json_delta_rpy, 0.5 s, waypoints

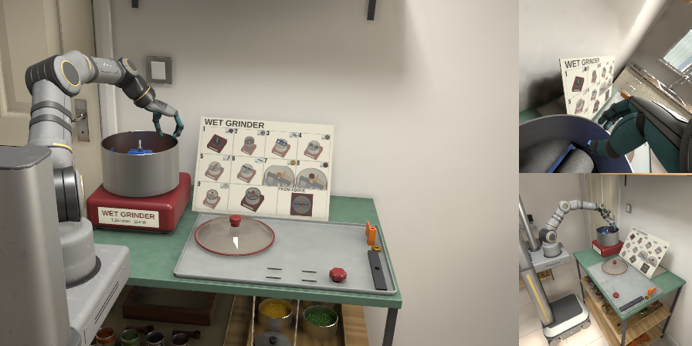R 613 -76 1057, 21 0 -98, 8 -100 2, 26, tips 12 20 105, 20 58 105, 6 59 105. Base. Camera -783 -438 1506, 93 6 -37, 8 -100 4

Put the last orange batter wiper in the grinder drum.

{"arm": {"position": {"x": -35.2, "y": -116.4, "z": -42.7}, "rotation": {"roll": -0.4, "pitch": 8.0, "yaw": 0.0}, "thumb": {"thumb_x": 0.1, "thumb_y": -0.8, "thumb_z": 0.0}, "index": {"index_x": 0.0, "index_y": 0.1, "index_z": 0.0}, "middle": {"middle_x": 0.0, "middle_y": -0.1, "middle_z": -0.1}}, "base": {"forward": 0.0, "left": 0.1, "turn_left": 0.0}}
